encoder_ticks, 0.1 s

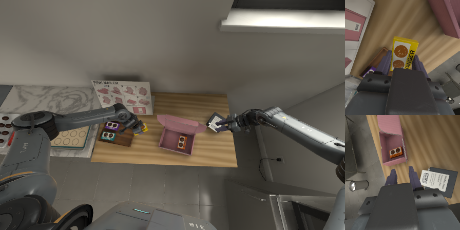R joints 82 46 -124 79 -32 40 50, 474 -226 245, -17 65 -74, 97 -4 -26, 35. L joints 54 52 -96 96 -53 -26 72, 383 286 135, 5 -2 -100, -81 -58 -3, 57. Torso joints 727. Base. Head 12 69. Camera 215 12 974, 36 8 -93, 21 -98 0
2977,2567,640,2942,1689,2508,2621,35,2657,2641,961,3145,1447,1753,2864,57,727,0,0,2048,2184,2829

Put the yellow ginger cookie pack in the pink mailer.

2977,2567,640,2941,1690,2508,2621,35,2621,2567,1003,3157,1412,1685,3079,55,727,0,0,2048,2185,2829
